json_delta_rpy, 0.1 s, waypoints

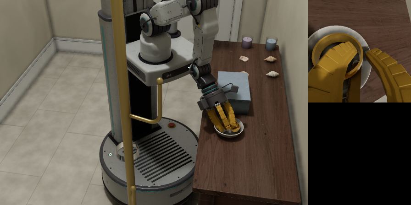R 538 -5 37, 74 -1 -68, 57 -54 62, 18. Camera 1238 -798 970, -65 44 -62, 56 83 -1

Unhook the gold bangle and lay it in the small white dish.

{"arm": {"position": {"x": 0.7, "y": -0.5, "z": 2.0}, "rotation": {"roll": 0.1, "pitch": -0.3, "yaw": -0.2}, "grip": 0.28}}
